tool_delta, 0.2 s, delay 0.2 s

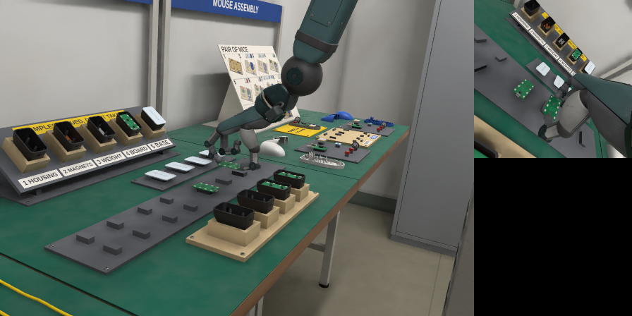R 9 269 860, -4 100 2, -88 -5 47, 28, tips 17 18 107, 16 77 108, 7 44 66. Base. Camera 310, 2 28 96, 100 -8 0

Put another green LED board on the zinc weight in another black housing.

R513422471502503500485t500504499i500496499m500500500 B500500500
